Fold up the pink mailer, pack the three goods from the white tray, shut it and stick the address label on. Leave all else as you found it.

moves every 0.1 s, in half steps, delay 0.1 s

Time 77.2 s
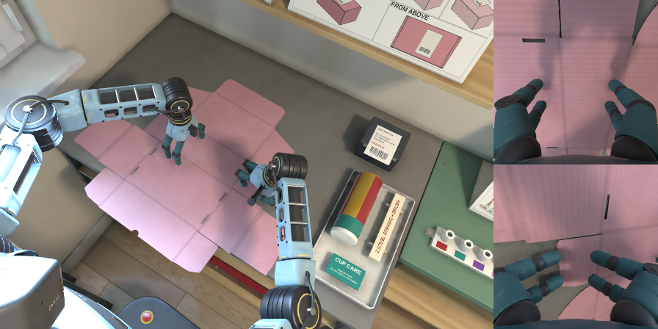C561 R518731359469593521423462552034t519475610i519525609m481524609r481476609e533684271 L468726389500600500556500583093t519554631i519445631m481445631r481555631e400658356

hold
L499498497
hold
hold
R502500496 L505516493
R504502495 L508534491
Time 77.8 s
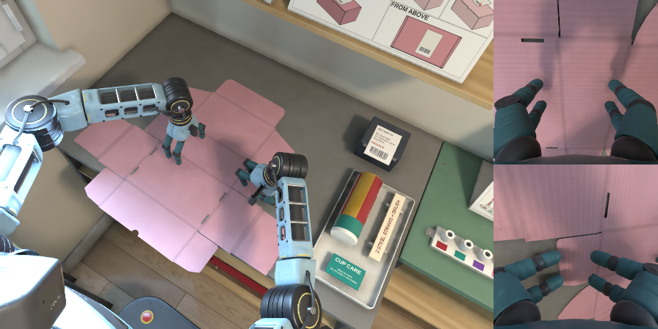C561 R518731359469593521423463552034t519475610i519525609m481524609r481476609e533684271 L468726389500600500555500583093t519554631i519445631m481445631r481555631e400658356

R505502493 L508540491
R505504493 L505534493
R502510494 L502520496
R498518499
R494518504
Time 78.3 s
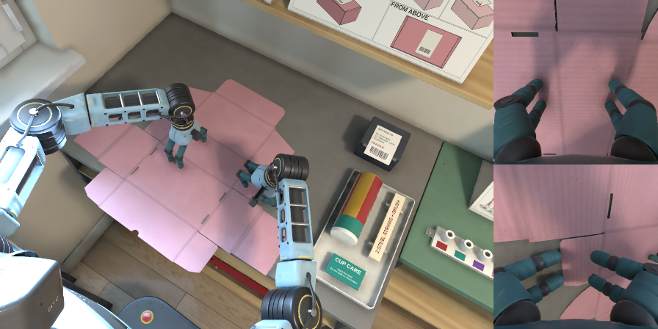C561 R519731359469593521423462552034t519475610i519525609m481524609r481476609e533685271 L469730388500600500555500583093t519555631i519445631m481445631r481555631e402660356

R491510507
R488504508
R487500510
Lr500499500
R491498507 Lm500501500
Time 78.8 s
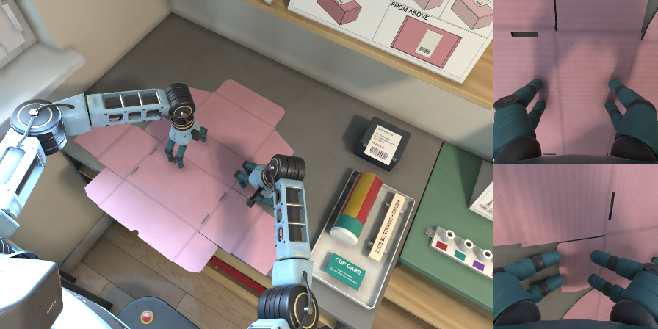C561 R517733359469593521423463552034t519475610i519525609m481524609r481475609e532685272 L469730388500600500555500583093t519554631i519445631m481445631r481555631e402661356

R493490506 Lt500500501
R491478507
R490466509 Li500501501r500499501
R484456511i500499500m500499500 Li500502501
R478450515t500503499i500496499m500496499r500504499 Lm500502501
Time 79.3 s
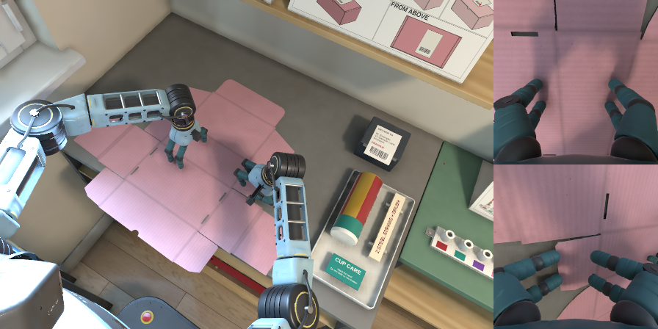C561 R517731360469593521423463552035t519474610i519525609m481524609r481474610e532684272 L469730388500600501556500583093t519554631i519445631m481445630r481555631e402661356

R472448520t500504498i500495498m500495498r500505498 Lt499500500
R463450525
R457456529t500503499i500498499m500499499 Lm500502501
R451466533i500501500m500501500r500503499 Lt499500500
R450474535i500502501m500502501r500501500
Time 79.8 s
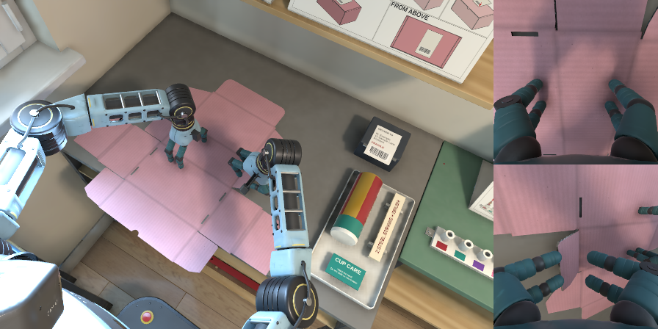C561 R512720363469593521423463552028t519476608i519521608m481520608r481477608e530679276 L469730388500600500556500583093t519555631i519445631m481445631r481555631e402661356

R447484538501498503500t500499501m500503501r500499501 Lt499500500m500502501
R445492537503500503500i500502501
R447502538506500507500m500502501
R447510536509500510500r500498501
R453522534512500514500t500498501i500501500 Li500503500
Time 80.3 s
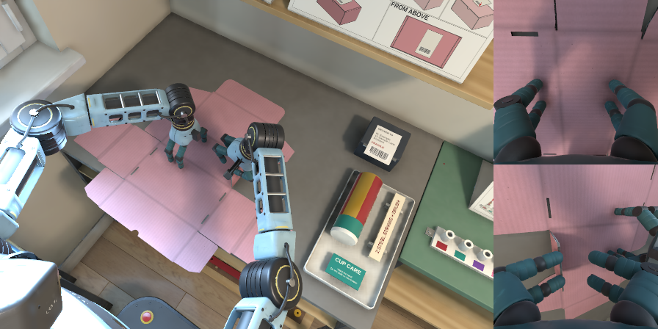C561 R501716370467592521423461551029t519478608i519523609m481523609r481478608e522674283 L469730388500600500556500583094t518555631i519445631m481445631r481555631e402661356

R457534529513500516500
R465546526514500519500m500501500 Lt499499500i500503501r500498500
R472554520513502521500
R478558516514502519500t500499501
R484558511513502516500 Lm500503501
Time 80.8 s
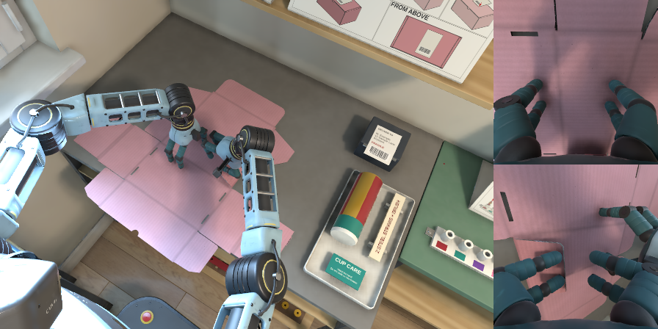C561 R492722376457586528428449547031t519476609i519524609m481524609r481477608e516676284 L469730388500600500556500583093t518555631i519445631m481445631r481555631e402661356

R491544505r500499501
R497520501t500499501i500501501r500499501
R509480495497500497500t500498501
R518446488492500488500t500496503i500504503m500503503r500497503 Lt500499501
R524420484487500479500t500494504i500504503m500504503r500496503 Li500504501m500504501r500499501
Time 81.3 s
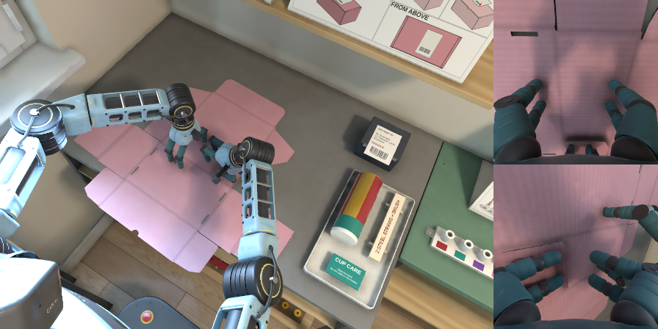C561 R490729377452581532432442545032t519476609i519524609m481524609r481476609e515680283 L469730388500600500555500583093t518555631i519445631m481445631r481554631e402661356

R524416484484500476500t500495504
R516436487486500481500
Rt500498501m500501501 Lr500498501
Rt500501499
hold
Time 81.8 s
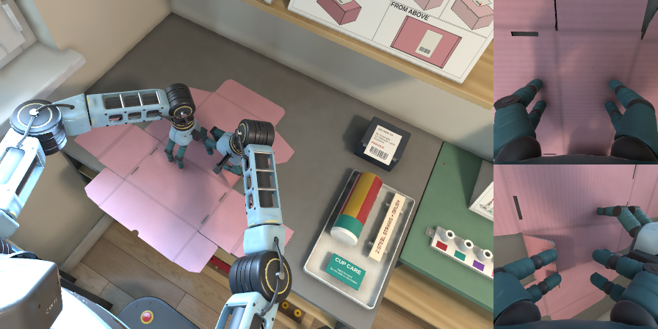C561 R495715375463589526426455550042t519470614i519528612m481528612r481472612e518673285 L469730388500600500556500583093t518555631i519445631m481445631r481555631e402661356

R502500501
Rt500501499
hold
Lt500498500i500504501
hold
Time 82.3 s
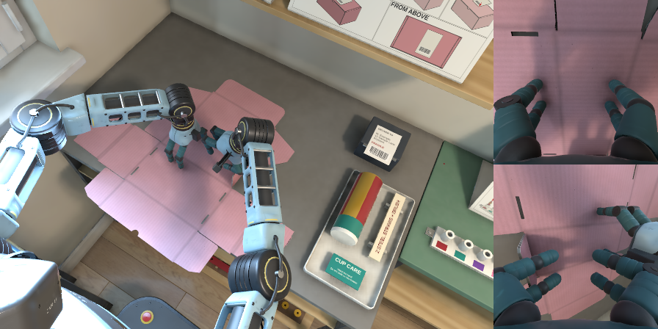C561 R495715375464590525425456550040t519472612i519528612m481528613r481472612e517672285 L469730388500600500556500583093t518555631i519445631m481445631r481555631e402661356

hold
R495492481504488491500 Lm500504501
R490482463507476483500
R486478446510466476500e543532471
R484476441511462474500 Lr500498500
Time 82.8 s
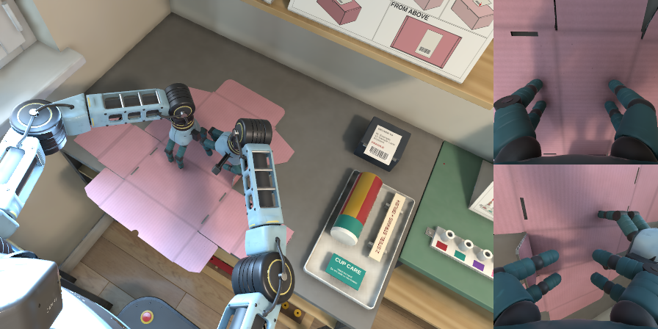C561 R494713372466591525421458545040t519472612i519528612m481528613r481472612e520674283 L469730388500600500556500583093t518554631i519445631m481445631r481555631e402661356

R483476438511462474500 Lm500505501
R482474440509462474500
R483474438509462474500
R480476439509460474500 Li500505502
R469488441507460473500 Lm500505502
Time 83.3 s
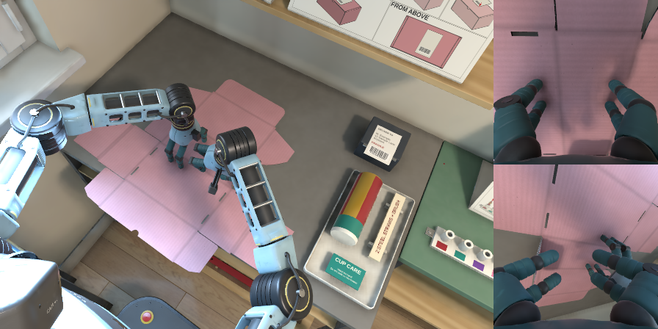C561 R491708360477594526406472519040t519472612i519528612m481528613r481472612e529678277 L469730388500600500556500583093t518555631i519445631m481445631r481555631e402661356

R457498444506460472500
R446508444503460473500 Li500505501r500497501
R441512446503460473500 Lt500498501
R439514445501460472500
R438514447501460472500 Lm500505501
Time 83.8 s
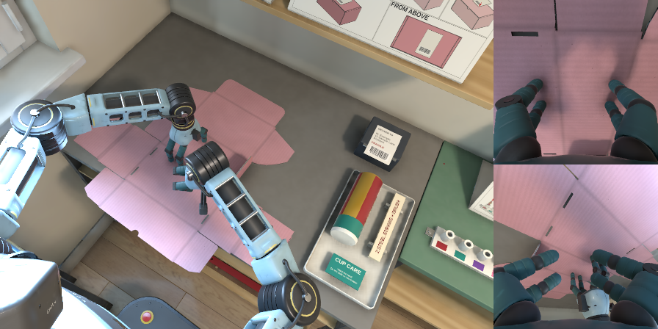C561 R482707348489596526401491490040t519472612i519528612m481528613r481472612e531678275 L469730388500600500556500583093t518555631i519445631m481445632r481555631e402661356

R438514447501460472500
R438514447503460473500
R439514445503462473500
R438514447503460473500
R443524449500460474500
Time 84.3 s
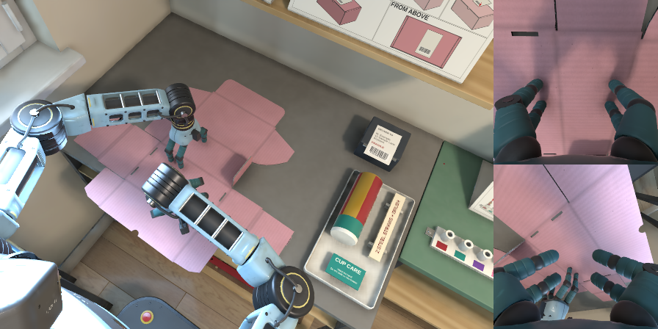C561 R470710337501596528408511463040t519472612i519528612m481528613r481472612e528677278 L469730388500600500556500583093t519555631i519445631m481445631r481555631e402661356

R447534455498460473500 Lm500506501
R450546459497462472500
R453552462497462472500
R453556462497462472500
R457558464496462474500 Lm500506501
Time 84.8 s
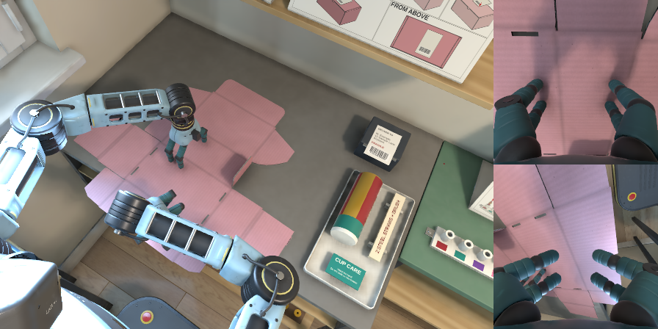C561 R459717328512595529426528439040t519472612i519528612m481528613r481472612e521676282 L469730388500600500556500583093t519555631i519445631m481445631r481555631e402661356

R461562468495466476500
R470566474497472481500
R481574483498482488500
R492576492
R504556506
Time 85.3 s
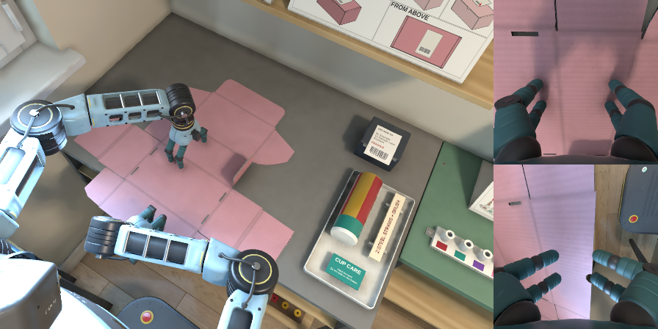C561 R451730322521593531447538424040t519472612i519528612m481528613r481472612e514678284 L469730388500600500556500583093t519555631i519445631m481445631r481555631e402661356

R513530516500498500500
R518510525 Lr500496501
R519500528 Li500505500m500506500
R516484522 Lt500497500
R513468514t500499501
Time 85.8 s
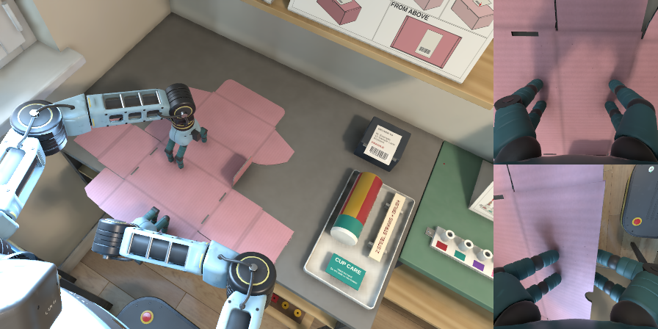C561 R453737325521592532449538423040t519472612i519528612m481528613r481472612e514680284 L469730388500600500556500583093t519555631i519446631m481445631r481555631e402661356

R508468508 Lm500506501
hold
Li500506502m500506502
hold
Rm500499499 Lt500498501
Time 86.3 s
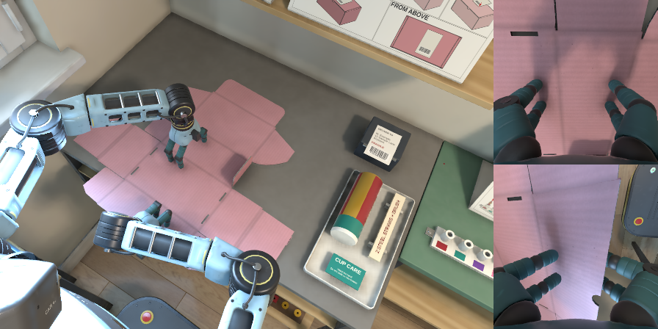C561 R454733326521592532449538423041t519471613i519529613m481529613r481472612e515678284 L469730388500600500556500583093t519554631i519445630m481445630r481555631e402661356

Li500506502m500506502
R506486507
R511462516i500499499m500499499
R519440526
R529428539
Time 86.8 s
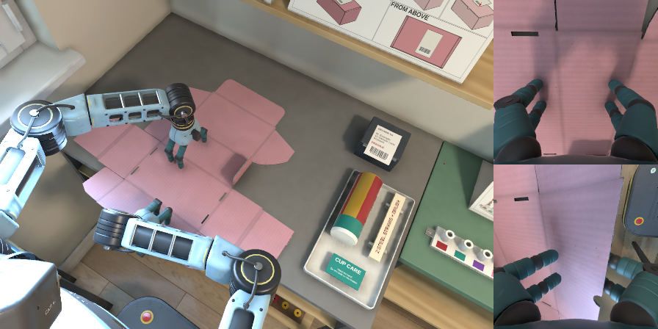C561 R455729327521592532449538423041t519471613i519529613m481529613r481472612e515677284 L469730388500600500556500583093t519554631i519446631m481446631r481555631e402661356

R536426553
R543432562m500499499
R549444569
R554458578i500499499
R557476581 Li500505502
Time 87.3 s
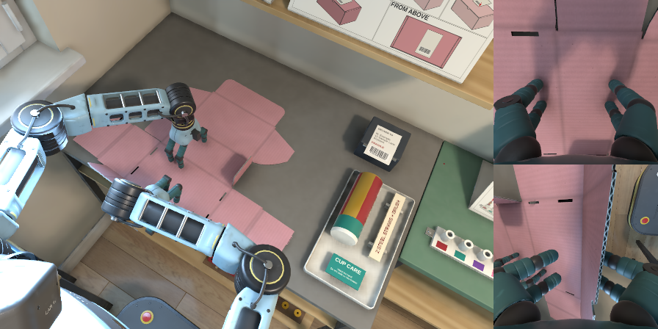C561 R463716338521593531449538423041t519471613i519528613m481528613r481472612e518670285 L469730388500600499555501583092t519555631i519446631m481446631r481555631e403661356

R558492584 Lr500495501
R557514581m500498499
R554532576
R549546567
R541556557i500499499 Lm500505501
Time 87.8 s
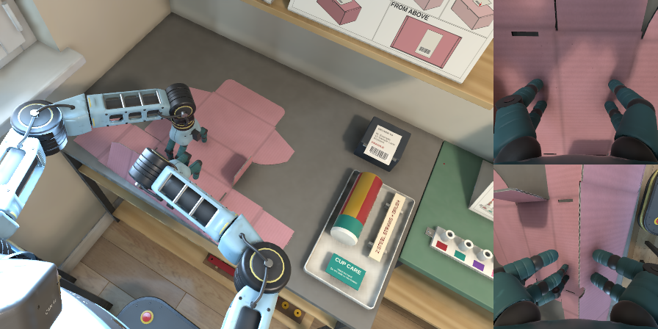C561 R473717355521593531448537423041t519471613i519528612m481528612r481472612e518667286 L470730388500600500555500583092t519554631i519446632m481446631r481554631e403661356

R530550541m500499499
R523538527 Li500504501m500502501
R508512506i500502502m500501502 Li500502500r500497500
R490478483m500503503 Li500499500m500497500r500498500
R471456455t500490509i500518517m500518517r500488512 Lt500501500i500498499m500496499
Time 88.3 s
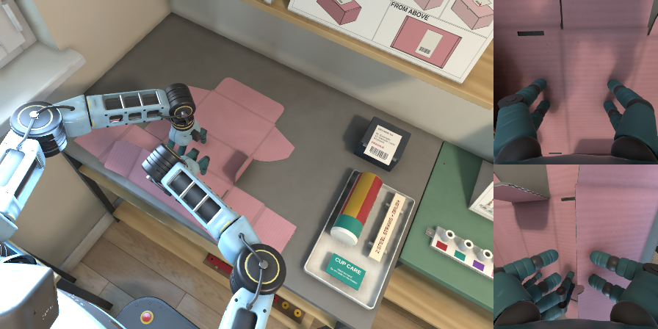C561 R476721359520593531449537423037t519471613i519525609m481525609r481472612e516669286 L469730388500600499556501583087t519553632i519450632m481451632r481552631e403661356

R450446424t500480517i500530523m500530523r500479518 Li500498499m500496499
R442444412t500466516i500542516m500543516r500465516 Lm500497500r500501500
R443442415t500475510i500526508m500527509r500475510 Lt500504500i500499500m500496500r500502500
R460444417495500502500i500515500m500515501r500485503 Lt500505499r500503500
R482450411486500507500t500494500i500503499m500502500r500492500e523480492 Lt500506499i500498500m500495500r500503500
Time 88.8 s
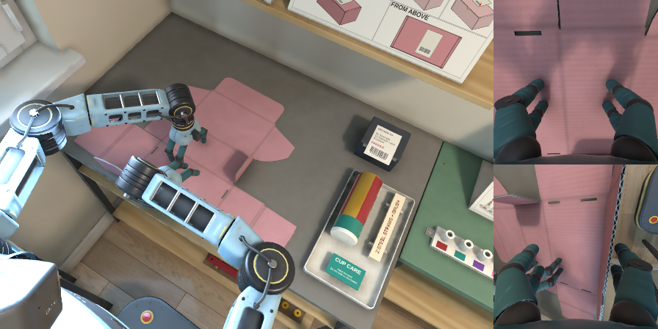C561 R467710345520592532449538423111t519438632i519565632m481566632r481439631e519666285 L470730388500600500556500583087t519551632i519447631m481448631r481551632e402661356

R503462403480500511500t500497499e545466482 L499522497t500506499
R517474394474500515500m500499499e563462470 Li500498500m500495499r500503499
R525482387471500518500e568456464 Lt500499500m500495499r500504499
R529486382470500520500e572476455 Lm500494499r500505499
R529488382468500519500e572488450 Li500498500r500505500
